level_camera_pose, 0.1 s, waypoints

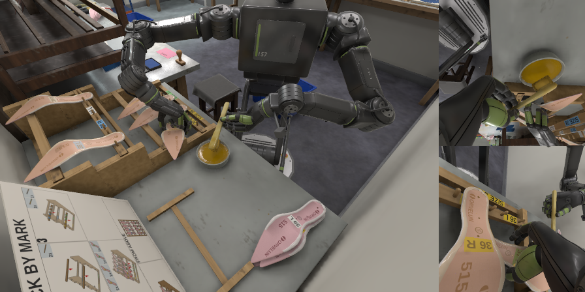R -169 545 564, -2 96 -28, 98 8 20, 57, tips 14 14 125, 21 86 125, 4 85 125, -10 40 66, -22 39 60. L 11 482 540, -99 6 13, -10 -96 -26, 4, tips 14 -38 124, 21 -55 122, 4 -59 125, -12 -55 120, -28 -65 110. Base. Camera 1387, -1 75 67, 100 1 0
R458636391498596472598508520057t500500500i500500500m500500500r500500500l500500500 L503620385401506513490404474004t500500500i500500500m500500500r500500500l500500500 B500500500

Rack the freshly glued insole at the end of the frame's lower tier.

R458635391r501500500l501500500 L503620385401506513490404474000t502486495i499507497r501502499
